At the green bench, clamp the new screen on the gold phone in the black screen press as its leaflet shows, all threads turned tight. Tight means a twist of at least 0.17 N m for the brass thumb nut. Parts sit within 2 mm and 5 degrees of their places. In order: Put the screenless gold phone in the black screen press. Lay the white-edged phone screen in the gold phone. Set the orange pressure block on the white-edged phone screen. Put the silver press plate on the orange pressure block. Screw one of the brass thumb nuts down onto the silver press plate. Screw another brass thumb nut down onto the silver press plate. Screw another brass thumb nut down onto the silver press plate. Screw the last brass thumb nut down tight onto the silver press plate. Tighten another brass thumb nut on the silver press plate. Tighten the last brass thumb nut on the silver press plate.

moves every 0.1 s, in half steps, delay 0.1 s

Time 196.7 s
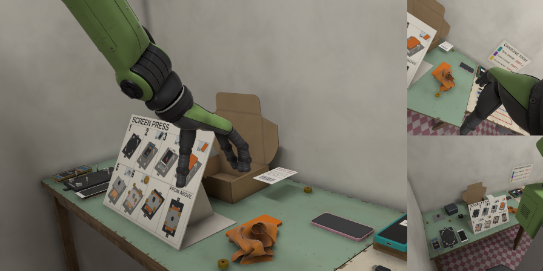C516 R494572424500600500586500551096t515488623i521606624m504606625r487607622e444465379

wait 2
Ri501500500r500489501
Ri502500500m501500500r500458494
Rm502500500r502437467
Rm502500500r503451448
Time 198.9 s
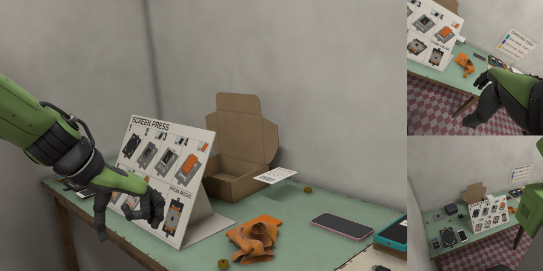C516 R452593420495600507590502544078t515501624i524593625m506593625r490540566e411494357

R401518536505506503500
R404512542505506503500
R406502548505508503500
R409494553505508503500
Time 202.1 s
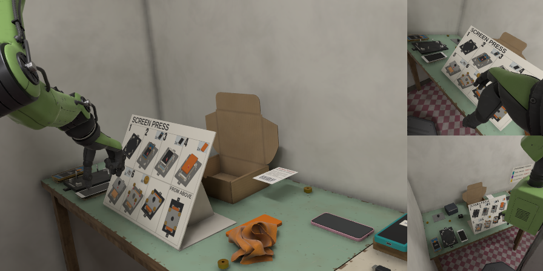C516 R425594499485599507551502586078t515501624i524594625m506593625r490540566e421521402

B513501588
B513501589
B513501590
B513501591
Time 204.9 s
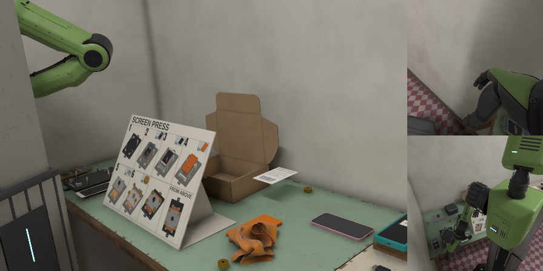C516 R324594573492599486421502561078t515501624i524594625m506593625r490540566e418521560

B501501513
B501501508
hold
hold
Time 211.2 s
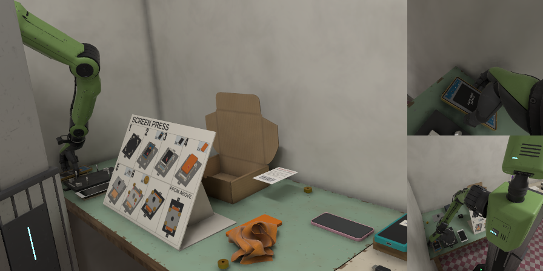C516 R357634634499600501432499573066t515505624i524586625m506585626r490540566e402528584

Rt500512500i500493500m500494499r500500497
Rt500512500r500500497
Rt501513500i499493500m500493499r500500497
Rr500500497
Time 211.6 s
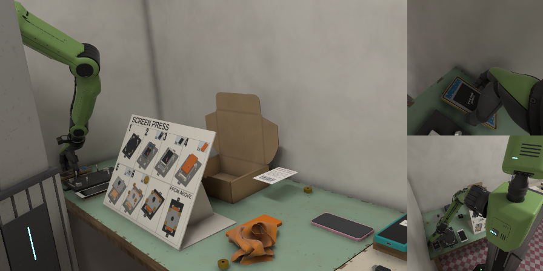C516 R357634634499600501432499573064t515507624i524585625m506586625r490540563e402528584

Rr500500497
Ri500493500r500500497
hold
Rr500501497
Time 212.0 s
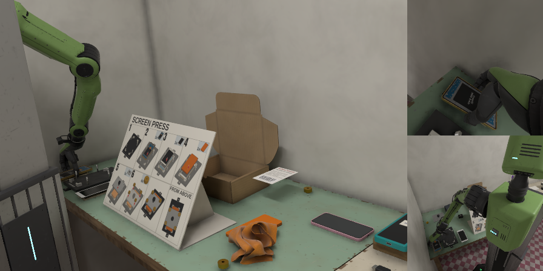C516 R357634634499600501432499573064t515507624i524585625m506585625r490540559e402528584

R500496500
R500492500
R498486500498500498500r500501499
R500478500496500499500
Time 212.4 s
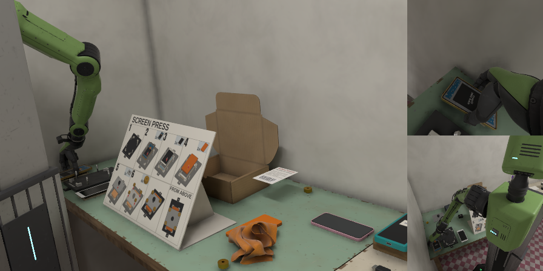C516 R357633634500600500432500573064t515507624i524585625m506585625r490541557e403526585

R500458502492500497500
R500442502489500493500r500501499
R498456500
hold
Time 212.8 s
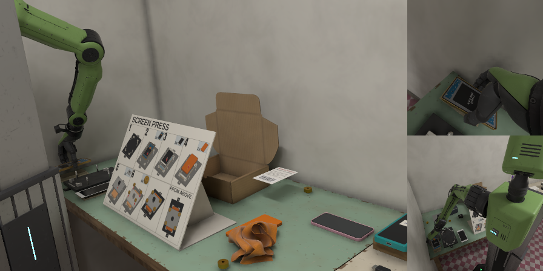C516 R357624634503600495432505573064t515507624i524585625m506585625r490543556e405517591

hold
R500498498500500500500
hold
hold
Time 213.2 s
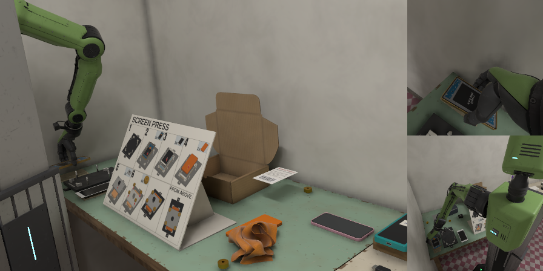C516 R357624634503600494432506573064t515507624i524585625m506585625r490543555e405514593

R497492490498498498500
R497484478493494497500
R495478462489492495500
R496476454487492496500
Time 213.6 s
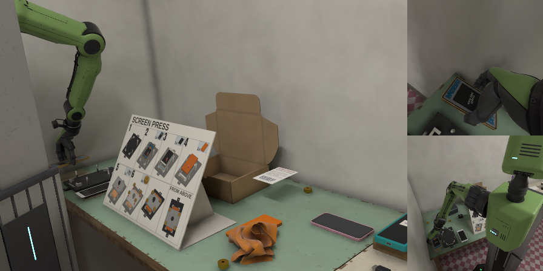C516 R356622631505600492430509571064t515507624i524585625m506585625r490543555e405512595

R496480458487492496500
R497486468492494497500
hold
R499498494498498498500
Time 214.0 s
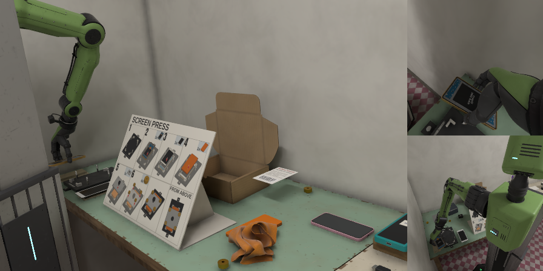C516 R356618623508599485427516567064t515507624i524585625m506585625r490543555e405505599

hold
hold
B500500499
B496500489
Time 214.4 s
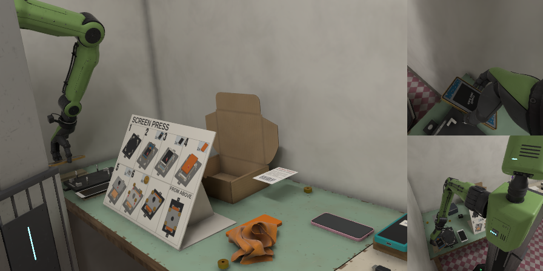C516 R356618623508598485427517566064t515507624i524585625m506585625r490543555e404504600

B491500472
B485501455
R508500497500502502500 B483501449
B485501455
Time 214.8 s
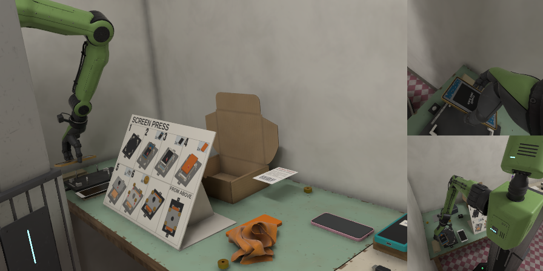C516 R370618620507598484433517573064t515507624i524585625m506585625r490543555e414504594

B491500472
R492498502
hold
hold
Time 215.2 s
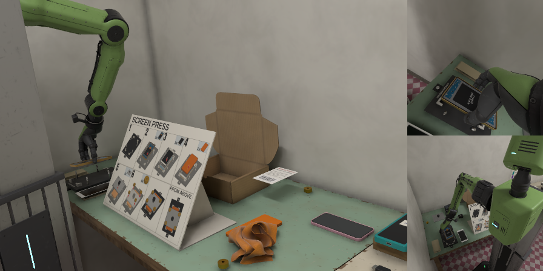C516 R382618615505598483439516578064t515507624i524585625m506585625r490543555e426504584

R500498500
hold
hold
hold
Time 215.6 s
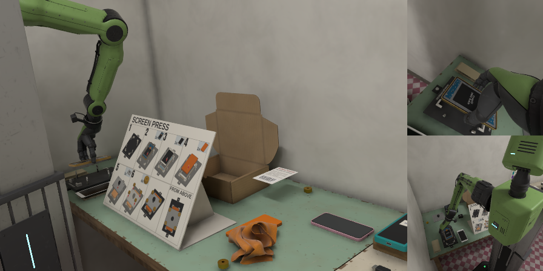C516 R382618616505598483439516577064t515507624i524585625m506585625r490543555e426504585

hold
hold
hold
hold
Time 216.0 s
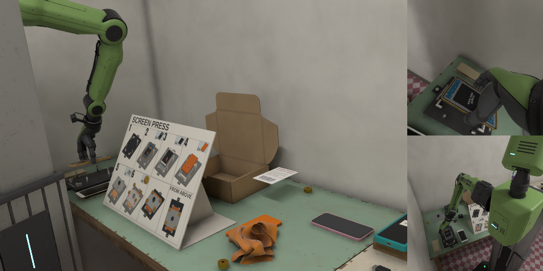C516 R381618616505598483439517577064t515507624i524585625m506585625r490543555e426504585

R504530499511500507500
R506562498518500511500
R505562494516500512500
R501540496511500507500
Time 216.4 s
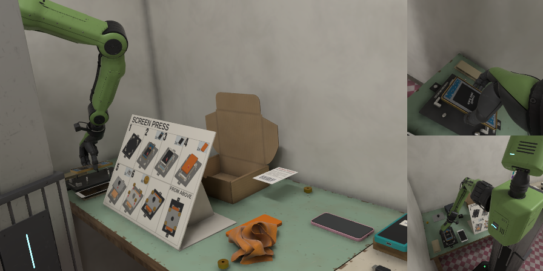C516 R382626616500600491438508578064t515507624i524585625m506585625r490543555e427513576

R498524501
R496518501504502501500
R498514501
R499512498504500501500
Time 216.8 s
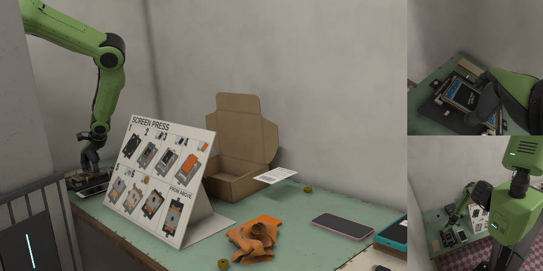C516 R382631616498600494438503579064t515507624i524585625m506585625r490543555e426522569

R501512497
R502510499
R500506500
Rm500495501
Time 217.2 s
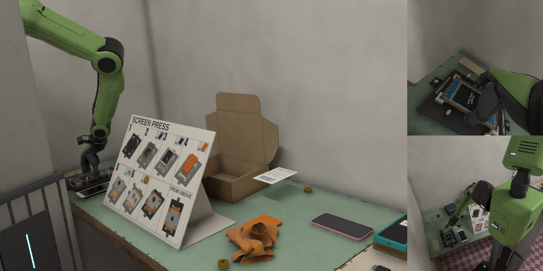C516 R382633616497600496438501579064t516506624i524585625m506584624r490543555e425525567

hold
hold
Rt500511500i499497500m500498501
Rt500504500i500499500m500500501
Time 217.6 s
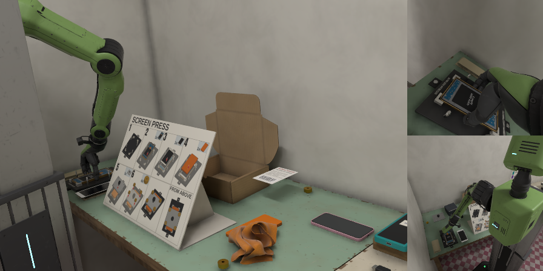C516 R381633616497600498438500579064t516504624i524582625m506582624r490543555e424526566

Rt500501500i500502500m500502500
Rt500499500i500504500m500504500
R506502494t500499500i500506500m500506500
Rt500498501i500507501m500506501
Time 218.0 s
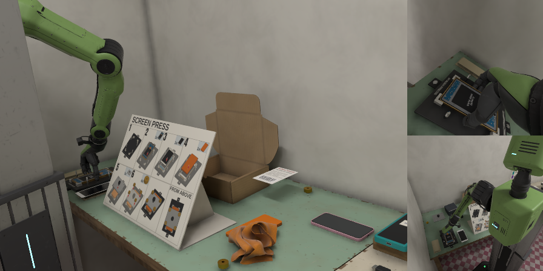C516 R381633616497600497438500579067t515501624i524582625m506583623r490543555e424526566

Rt500498500i500511500m500509501r500498505
Rt500498500i500513500m501509502r500499505
Ri501514500m501509502r500499505
Ri501511500m501509502r500499506
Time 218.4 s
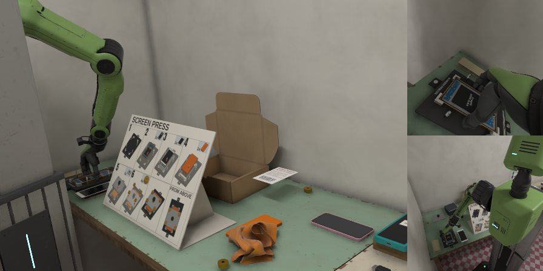C516 R381633616497600497438500579076t515499624i523592625m506587623r490541560e424526566

R505500494t499501500i501500500m501511503
R506494494i500495500m500512503
R505486496495500497500i499499500m500507502r500500502
R505474496491500497500t500502500i499497500
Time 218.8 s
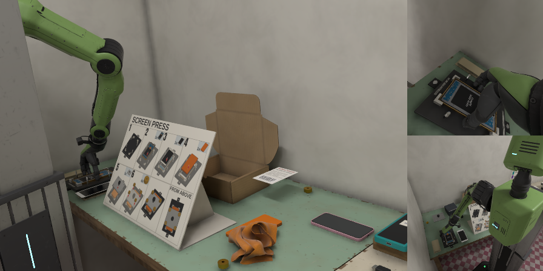C516 R381633616497600497438500579077t515500624i524594625m506590625r490540565e424526567

R503462497489500497500
R501450498488498495500i500497500m500499500
R499448498488498493500m500498500
R499466498
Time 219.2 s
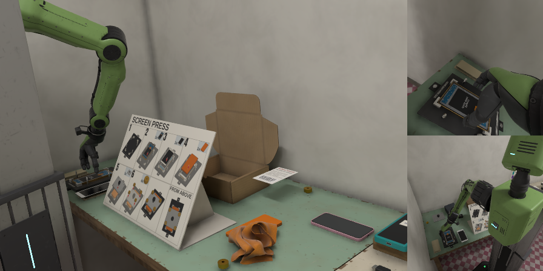C516 R382625616500600490438508578076t515501624i523592625m506593625r490540566e427517573

hold
hold
hold
hold
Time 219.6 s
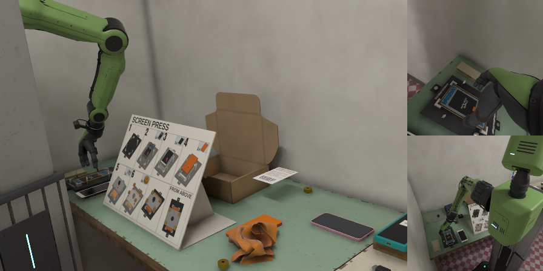C516 R382622616502599488438511578076t515501624i523592625m506592625r490540566e427511578

R486498488500498500500t500501500
R469498474502494499500
R451496456504490499500
R441490443504486499500
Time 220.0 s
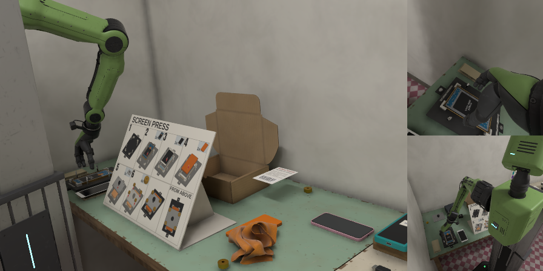C516 R378622613502599489436510576075t515502624i523592625m506592625r490540566e427512577

R437482438504486499500
R438478442504486499500
R450480453503488501500
R465482467503492501500
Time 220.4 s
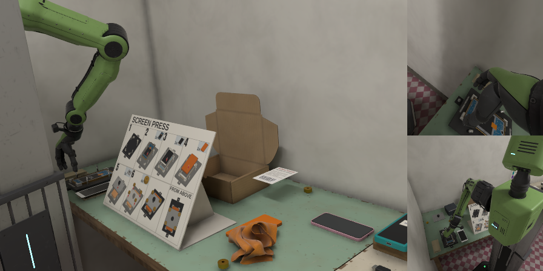C516 R365619601504600492429508570075t515502624i523592625m506592625r490540566e429515571

R484490482500496500500
hold
hold
hold
B496500495
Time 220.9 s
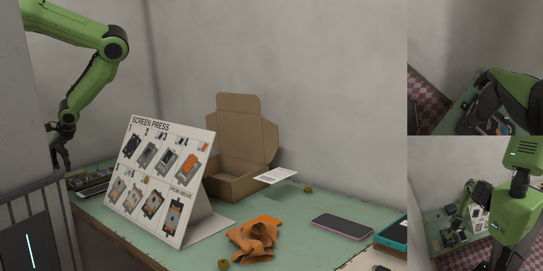C516 R362617598504600493427508568075t515502624i523592625m506592625r490540566e429516569

B485500481
B471501462
B462502448
B461502447
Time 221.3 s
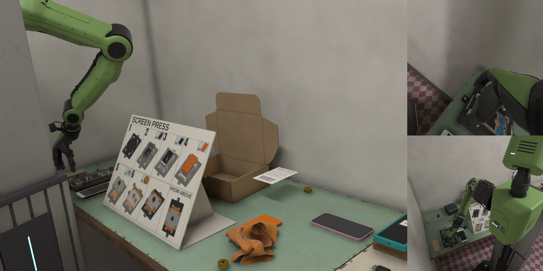C516 R370617594504600492430509571075t515502624i523592625m506592625r490540566e437516562

B470501461
B485501480
hold
hold
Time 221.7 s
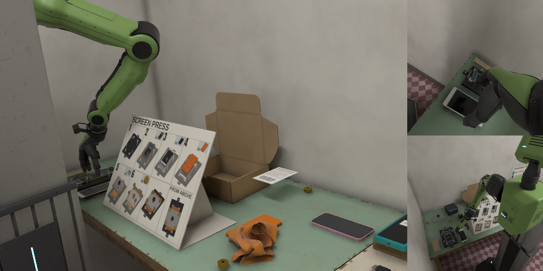C516 R393617582502600492439507579075t515502624i523592625m506592625r490540566e454516544

R497500504
hold
hold
hold
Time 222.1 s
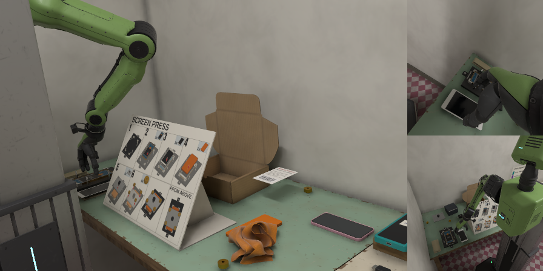C516 R392617583503600492439508579075t515502624i523592625m506592625r490540566e453516545

hold
hold
hold
hold
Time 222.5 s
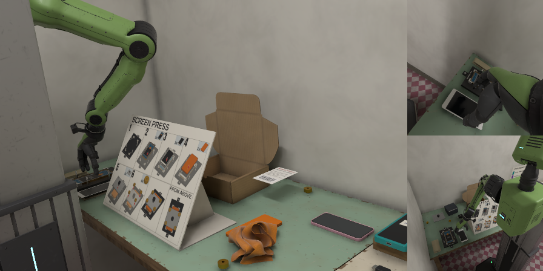C516 R391617583503600492439508578075t515502624i523592625m506592625r490540566e453516545

B500500500
R499498503
hold
hold
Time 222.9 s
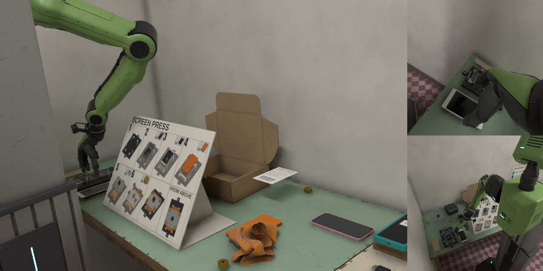C516 R392617583503600492439508579075t515502624i523592625m506592625r490540566e453516545

hold
hold
R500500500
hold
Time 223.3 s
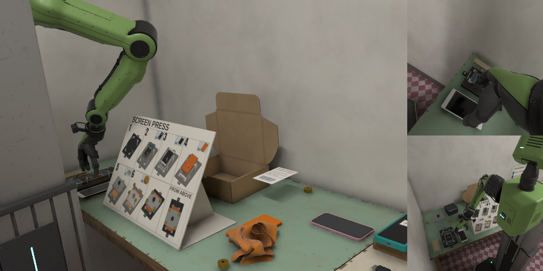C516 R392617583503600492439508578075t515502624i523592625m506592625r490540566e453516545

hold
R501528497506500504500
R501556497510500506500
R500564496512500505500
R499554498509500505500
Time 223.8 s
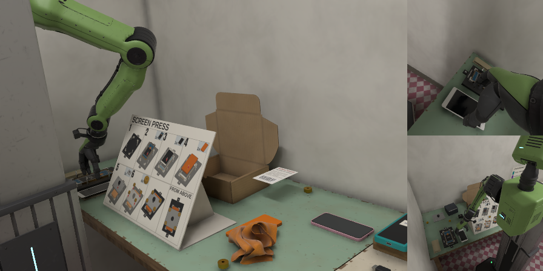C516 R392624583500600496438503579075t515502624i523592625m506592625r490540566e450525535

R497542499507500501500
R498534501504500500500
R498526501504500500500
R500520500
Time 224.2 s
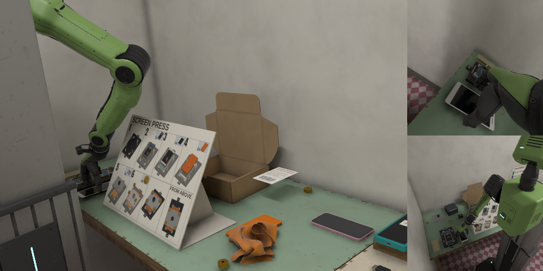C516 R391632583499600500438499579075t515502624i523592625m506592625r490540566e446531531

R499514498
R500508500
hold
R500502500500500500500
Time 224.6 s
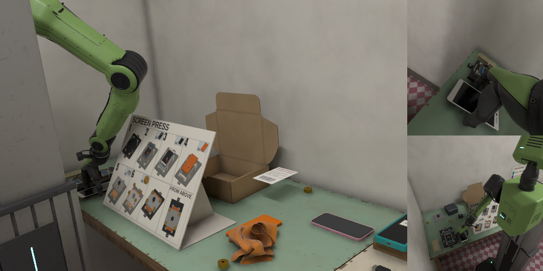C516 R391635583499600502438498579075t515502624i523592625m506592625r490540566e444534529

hold
hold
Rt500505500i500495500m500496500
Ri500494500m500495500
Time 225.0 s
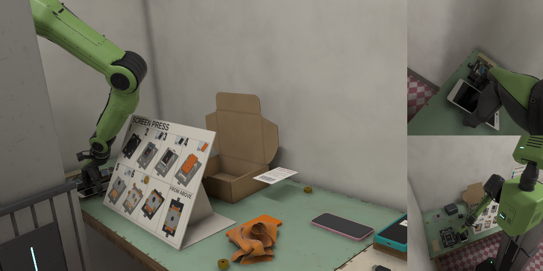C516 R391635583499600502438498579074t515502624i523591625m506592625r490540566e444534529

Rt500505500i500494500m500495500
Rt500501500i500499500m500499500
Rt500505500i500497500m500498499r500500499
Rt500506500i500496500m500497499r500500497
Rt500506500m500497500
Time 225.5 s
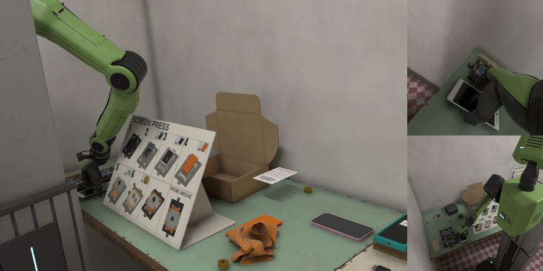C516 R391635583499600502438498579062t515509624i524585625m506586625r490540565e444534529

Rt500506500i500496500m500497500r500500497
Ri500496500r500500497
Rr500500497
Rt501506500r500501498
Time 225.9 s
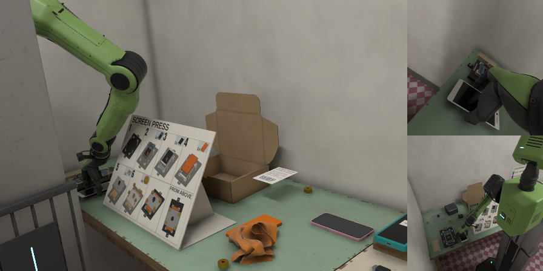C516 R391635583499600502438498579061t515509624i524584625m506585625r490540561e444534529

R500498500
R500496500
R500492500r500501499
R500486500497500499500
R500476500
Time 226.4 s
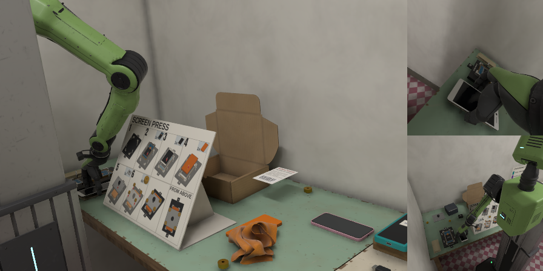C516 R391634583499600502438498579061t515509624i524584625m506585625r490542560e444534529

R499458503495500498500
R501440502490500498500
R499430503489500496500
R498434501488500495500
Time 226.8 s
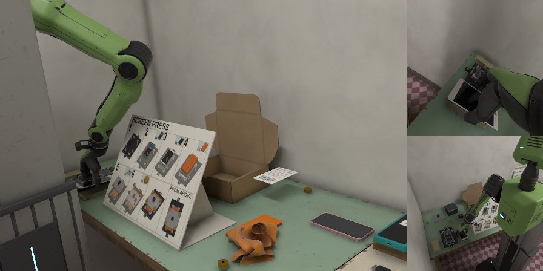C516 R392626583500600498438502579061t515509624i524584625m506585625r490542559e449526535

R497458499
hold
R500498500500500500500
hold
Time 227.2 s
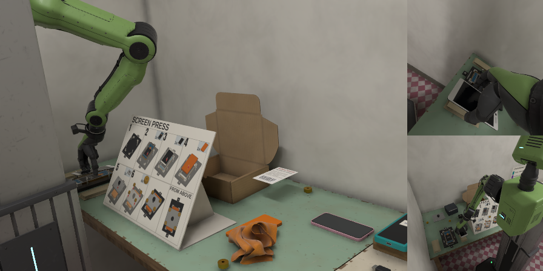C516 R391618583502600492439508579061t515509624i524584625m506585625r490542559e453517544

R500500500
hold
B501500501
B510500510
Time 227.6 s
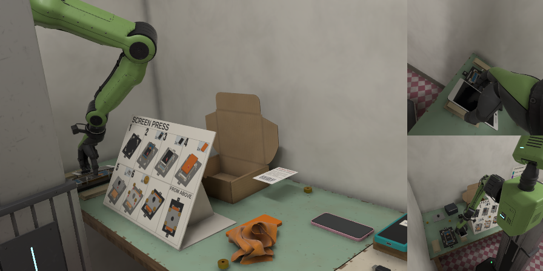C516 R391618583502600492438507578061t515509624i524584625m506585625r490542559e453517544

B524501524
B536501537
B538501537
B528501527
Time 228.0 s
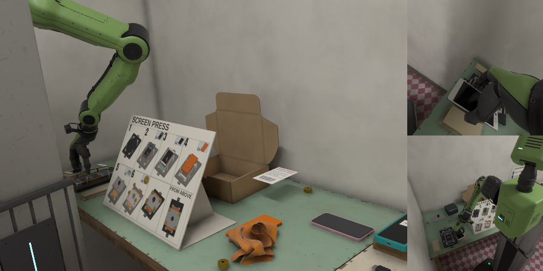C516 R380617590502600493434507575061t515509624i524584625m506585625r490542559e443517555

hold
hold
hold
hold
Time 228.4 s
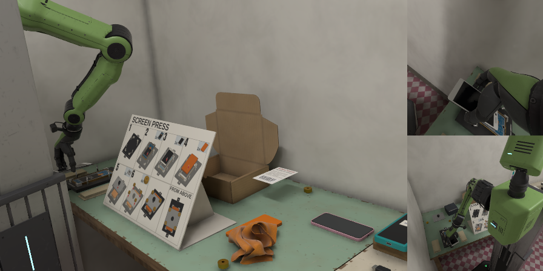C516 R369618596503600492430508571061t515509624i524584625m506585625r490542559e434516564

hold
hold
hold
hold
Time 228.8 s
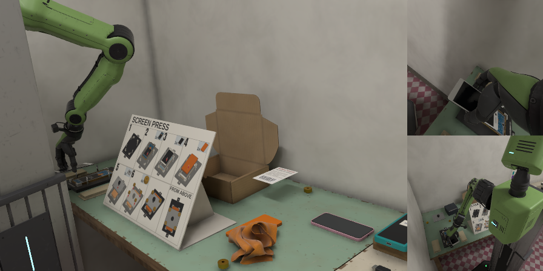C516 R369618596503600492430508571061t515509624i524584625m506585625r490542559e435517563

hold
hold
R509508520500502500500
R523514541502506499500
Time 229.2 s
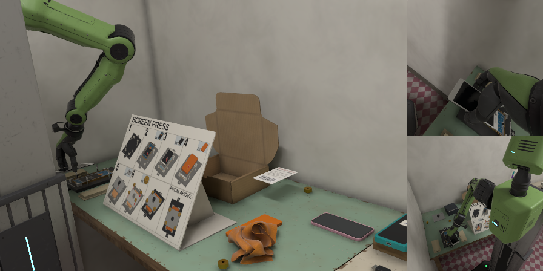C516 R369618596503600493430507571061t515509624i524584625m506585625r490542559e435517563

R540518564504510499500
R549520576504512499500
R543516565504510501500
R527510545
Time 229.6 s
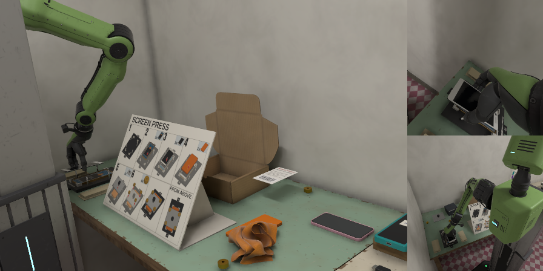C516 R377621607503600494435506576061t515509624i524584625m506585625r490542559e433516568

R513504525502504499500
R508500510
R503500503
hold
